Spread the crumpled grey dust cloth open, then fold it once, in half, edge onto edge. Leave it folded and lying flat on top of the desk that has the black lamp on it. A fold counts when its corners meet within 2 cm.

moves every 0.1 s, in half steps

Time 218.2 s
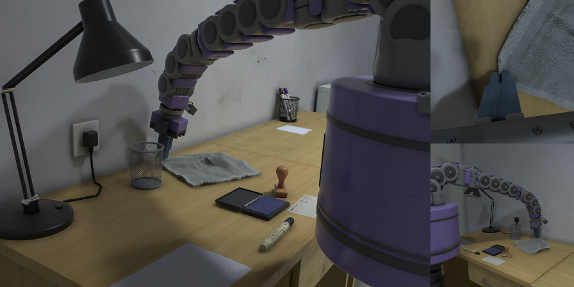C516 R467603561481597513586523455003e511511512

R498514499
hold
hold
hold
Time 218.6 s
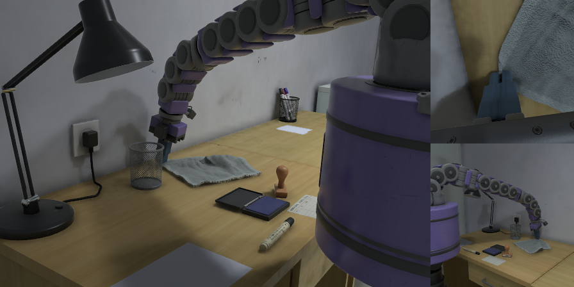C516 R467605561481597514586524455003e511514511

hold
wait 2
R501496498500498500514
R501494498
hold
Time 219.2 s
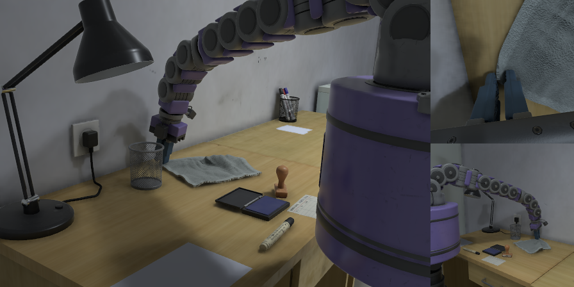C516 R467605561481597514586523456017e511514511

hold
hold
R502484496
R505468494e494466499
